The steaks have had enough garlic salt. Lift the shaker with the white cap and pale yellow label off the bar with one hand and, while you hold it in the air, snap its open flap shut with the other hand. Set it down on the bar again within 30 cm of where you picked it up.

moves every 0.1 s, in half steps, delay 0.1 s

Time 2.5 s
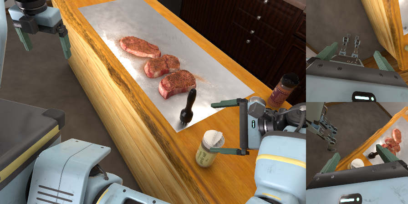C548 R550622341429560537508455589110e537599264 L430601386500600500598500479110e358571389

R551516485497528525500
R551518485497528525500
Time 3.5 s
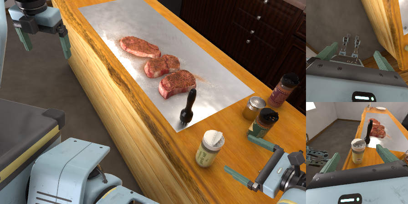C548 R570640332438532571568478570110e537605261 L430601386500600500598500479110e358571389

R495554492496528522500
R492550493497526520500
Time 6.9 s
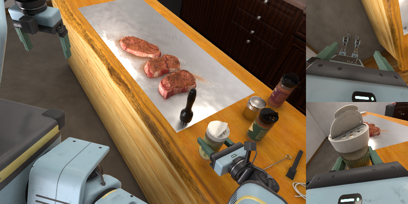C548 R555651355455521587589500546061e534605256 L430601386500600500598500479110e358571389

R500492500
hold
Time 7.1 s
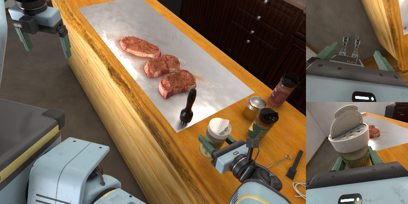C548 R555649355455521587589500546061e534604256 L430601386500600500598500479110e358571389

hold
R477498508500496500500
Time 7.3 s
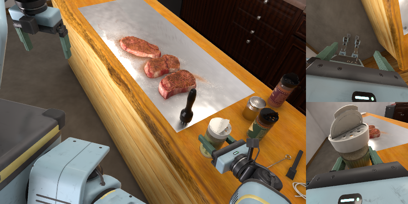C548 R555649355455521587589500546061e533604256 L430601386500600500598500479110e358571389

R452498518500490500500
R430500526500484500500e503494508
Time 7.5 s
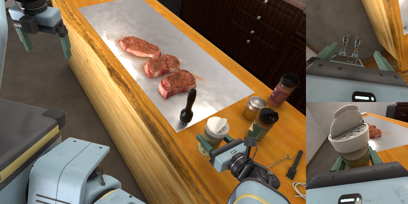C548 R551649356453521586587500548061e533604256 L430601386500600500598500479110e358571389

R414498533500480500500e508494514 L502500501500500500460
R404498538500478500500 L512506502501502496460
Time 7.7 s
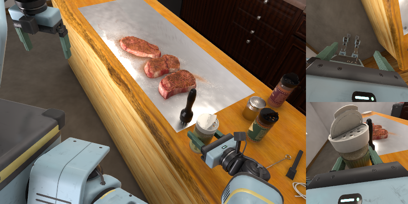C548 R543649360447521582584500554061e534604256 L430601386500600500598500479110e358571389

R399498538500478500500 L525510503503506493460
R398500538500478500500 L533512502506510490460
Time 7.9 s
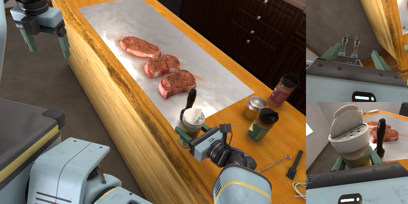C548 R533649364441521578579500561061e535604258 L432602387502600501597499478087e358571389

R398498538500478500500 L537512504508512486460
R398498538500476500500 L542514503508514484460
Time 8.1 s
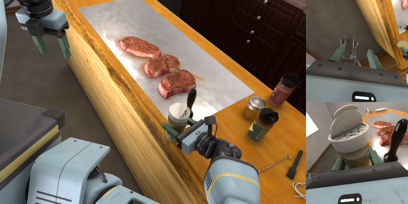C548 R521649368434521572574500567061e537605261 L436603387506600503596495473058e360572389

R399498538499476502500 L544514504509514482460e510518513
R399498538499478502500 L545512505510516480463e512528520
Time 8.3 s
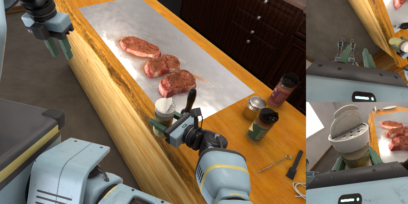C548 R510649372428521566567500574061e539607264 L441605388512599506594490468029e361573390

R400498536500478500500 L545512505510516480500e510528519
R400498536502478501500 L544512504510516480500e510530519
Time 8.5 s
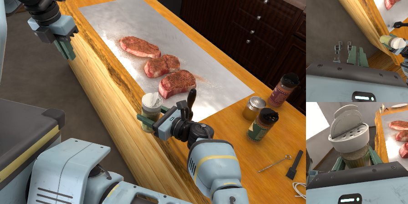C548 R499649377423521560561500579061e543610270 L446606388520598509591485462001e362576392

R400498536502476501500 L542514501510516480500e511536521
R402498537500476500500 L542516503509514482500
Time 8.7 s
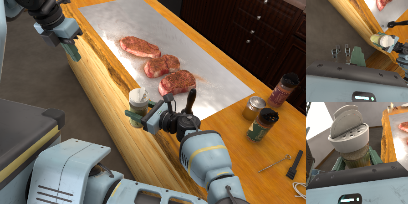C548 R488649380418521553554500584061e546615277 L450607389528596511587480456000e363579394

R404498538500478500500 L539516504508512484500
R412498534500482500500 L535516503506512485500
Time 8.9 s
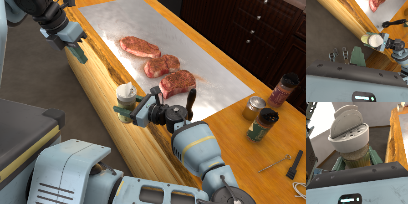C548 R478649385413521545546500589061e549623285 L455609389534593513584476451000e365583396

R420496529500482500500 L532518501505510487500
R434498526500484500500 L527518502505506491500
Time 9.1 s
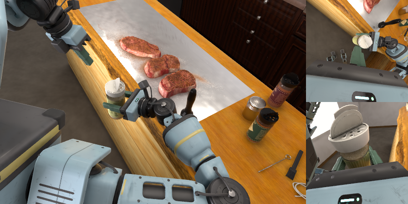C548 R468649388410521539539500592061e550633295 L459611389540591513580473447000e365585397

R447500520500488500500 L523518502504504495500
R460498515500492500500 L519516501501502496500
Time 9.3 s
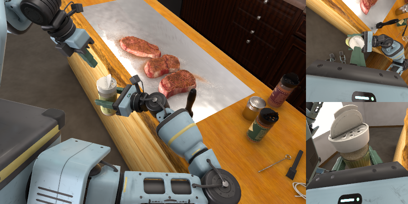C548 R461649391408521533534500594061e549640303 L462613390542590514578472445000e366586397

R473498509500494500500 L513512499
R485498505 L506506500
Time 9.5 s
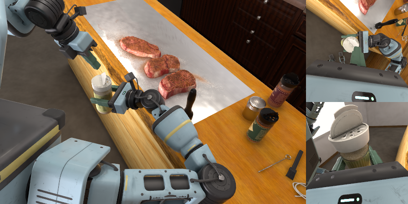C548 R457649392407521531531500595061e548643309 L463615390543589514578471444000e367587398

hold
hold
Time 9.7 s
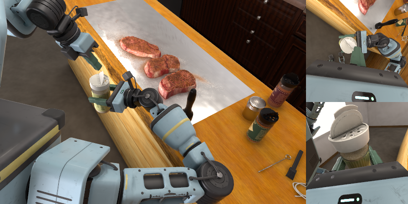C548 R456648393407521530531500595061e548644311 L464615390543589514578471444000e368588398

hold
hold
L492510503
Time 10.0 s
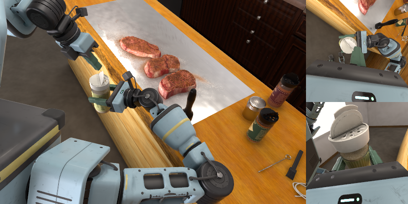C548 R456649393407521530531500595061e548644311 L464615390543589514578471444000e368588398

L485522505
R500500500 L485532505
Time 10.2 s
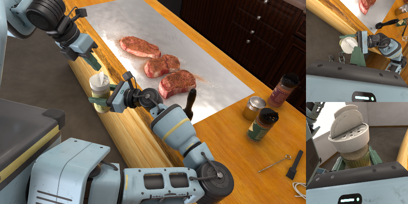C548 R456649393407521530531500595061e548644311 L463617390543589514578471444000e367588398

L494534504
L509528505
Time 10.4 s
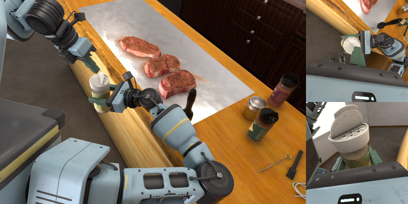C548 R456649393407521530531500595061e548644311 L461620391543589514578471444000e366590400

L521522506
L529516509
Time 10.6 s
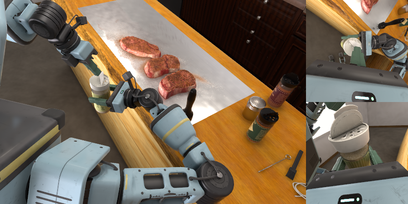C548 R456649393407521530531500595061e548644311 L463623391543589514578471444000e366592401

L532510510e524502492
L531508510
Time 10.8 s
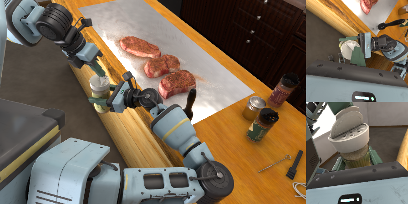C548 R456649393407521530531500595061e548644311 L466625393543589514578471444000e369593400

L525512508
L513520505
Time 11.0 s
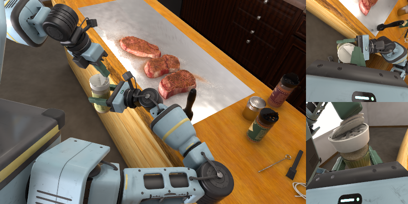C548 R456649393407521530531500595061e548644311 L470626394543589514578471444000e371593399

L504522501
L497520497
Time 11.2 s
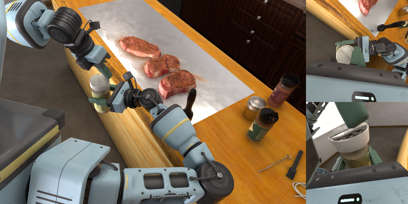C548 R456649393407521530531500595061e548644311 L471628394543589514578471444000e373594399

L495518496
L496516499
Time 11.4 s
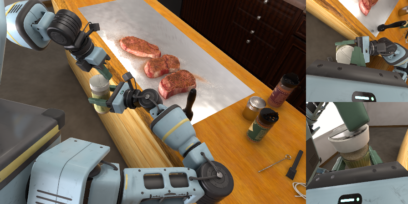C548 R456649393407521530530500595061e548644311 L470629394544589514578471444000e372595400

L496514499
hold
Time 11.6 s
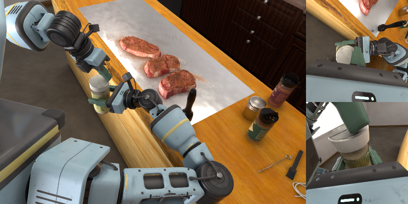C548 R456650393407521530530500595061e547644311 L470630394544589514577470444000e372595400

hold
L497514497
L497520497
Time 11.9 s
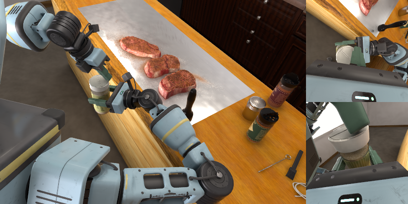C548 R456650393407521530530500595061e547644311 L470630394544589514577470444000e372595400

L494520498
L494518498
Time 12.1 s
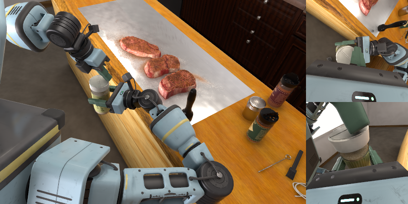C548 R456650392407521530530500595061e547644311 L470630394545588514577470444000e372596400

hold
hold
